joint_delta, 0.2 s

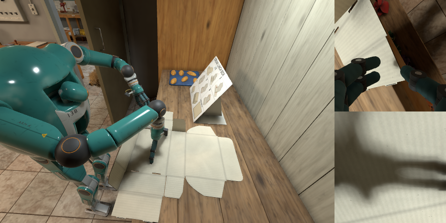R joints 74 24 -57 68 68 -92 -26, 530 -52 8, 1 1 -100, 20 98 1, 126, tips 0 -88 137, 12 85 139, -12 85 139. L joints 26 63 -28 132 54 -70 23, 406 205 42, 45 -32 -84, -68 49 -55, 27, tips 0 23 145, 12 -21 147, -12 -21 147. Torso joints 486. Base. Camera 614 -509 599, -8 78 -62, 99 11 2

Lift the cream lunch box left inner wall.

R500492495482499504488500t500510505i500495503m500495503 L476484485482462533487510t500505500i500496500m500495500 T499 B500500500
